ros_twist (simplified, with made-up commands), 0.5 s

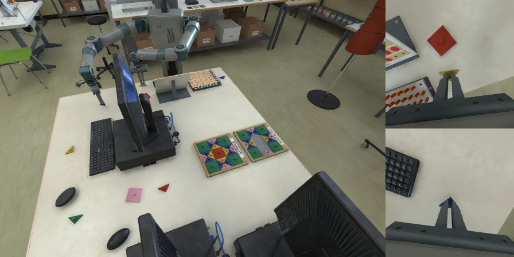R 729 -468 60, 0 0 -100, -85 -53 0, 11. L 487 -197 59, 0 0 -100, 11 -99 0, 11. Base. Camera 1762 227 959, -65 0 -76, 0 100 0

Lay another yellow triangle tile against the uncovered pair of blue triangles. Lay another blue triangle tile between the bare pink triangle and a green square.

right_twist: {linear: {x: -0.085, y: 0.153, z: 0.153}, angular: {x: 0.01, y: 0.01, z: 0.03}}
right_gripper: {position: 0.007}
left_twist: {linear: {x: -0.078, y: 0.124, z: 0.152}, angular: {x: 0.00, y: 0.00, z: 0.22}}
left_gripper: {position: 0.007}
cmd_vel: {linear: {x: 0.000, y: 0.000}, angular: {z: 0.000}}
